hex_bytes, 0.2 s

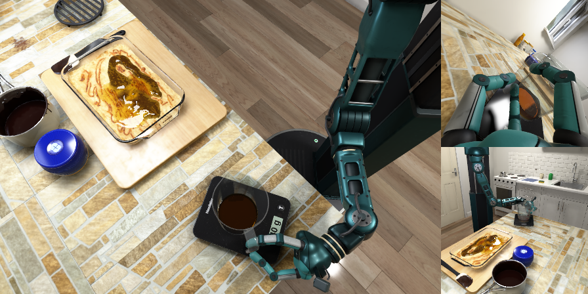R 67 660 43, -100 2 5, 4 -16 99, 30, tips 0 -7 148, 34 20 153, -21 12 155. Camera 751, -1 91 41, 100 1 0

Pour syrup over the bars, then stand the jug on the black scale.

7F480C802800800800C638007E680281C80E8027F48147F9
